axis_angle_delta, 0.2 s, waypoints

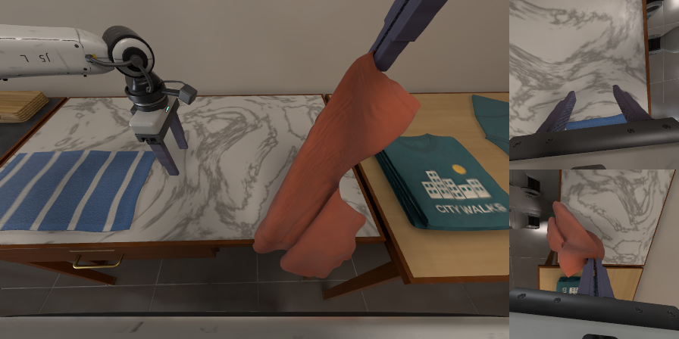R 412 -161 576, 29 1 -96, 96 2 29, 4. L 492 204 294, 1 0 -100, -100 4 -1, 81. Base. Head 0 52. Camera 145 0 683, 62 0 -79, 0 -100 0

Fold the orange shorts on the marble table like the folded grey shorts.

right position: 1.6 1.0 3.5; rotation: 0.01 -1.00 0.00 3.5; gripper: 0.1
left position: -1.2 1.7 0.8; rotation: -0.05 0.59 0.81 0.8; gripper: 8.6
base: 0.0 0.0 0.0
head: 0.0 -0.2
